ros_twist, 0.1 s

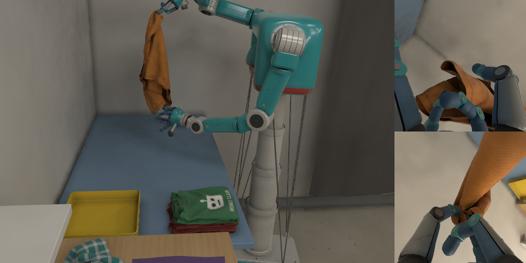R 551 -10 672, 73 16 -67, -21 98 0, 4, tips 0 -8 123, -17 0 79, 0 9 123, -98 0 106. L 533 40 238, 90 -42 12, 42 91 0, 53, tips 0 33 123, 99 0 106, 0 -34 123, 17 0 79. Base. Camera 262 1585 786, 6 -92 -38, -100 -8 4

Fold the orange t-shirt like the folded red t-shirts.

right_twist: {linear: {x: 0.000, y: 0.000, z: 0.000}, angular: {x: 0.00, y: 0.00, z: 0.00}}
right_gripper: {position: 0.000}
right_thumb: {thumb_x: 0.000, thumb_y: 0.000, thumb_z: 0.000}
right_index: {index_x: 0.000, index_y: 0.000, index_z: 0.000}
right_middle: {middle_x: 0.000, middle_y: 0.000, middle_z: 0.000}
right_ring: {ring_x: 0.000, ring_y: 0.000, ring_z: 0.000}
left_twist: {linear: {x: 0.079, y: -0.036, z: 0.010}, angular: {x: 0.00, y: 0.00, z: 0.00}}
left_gripper: {position: 0.053}
left_thumb: {thumb_x: 0.000, thumb_y: 0.000, thumb_z: 0.000}
left_index: {index_x: 0.000, index_y: 0.000, index_z: 0.000}
left_middle: {middle_x: 0.000, middle_y: 0.000, middle_z: 0.000}
left_ring: {ring_x: 0.000, ring_y: 0.000, ring_z: 0.000}
cmd_vel: {linear: {x: 0.000, y: 0.000}, angular: {z: 0.00}}
